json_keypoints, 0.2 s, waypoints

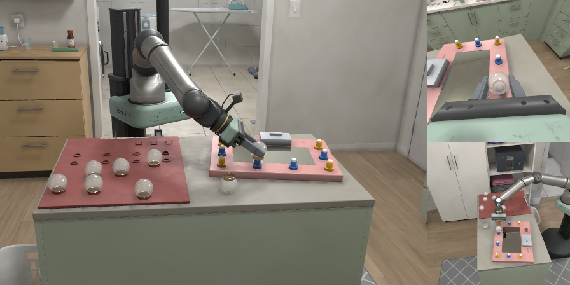R 811 -101 78, 53 62 -57, 76 -65 0, 44. Base. Camera 1679 -988 563, -72 60 -35, 63 78 3
{"arm": {"points": [747.0, -175.8, 147.1, 786.3, -80.3, 78.2, 834.8, -121.5, 78.2]}, "base": [0.0, 0.0, 0.000]}

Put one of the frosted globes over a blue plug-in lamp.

{"arm": {"points": [746.9, -175.1, 134.9, 790.5, -83.6, 65.3, 830.9, -118.5, 65.1]}, "base": [-0.4, 0.3, 0.000]}
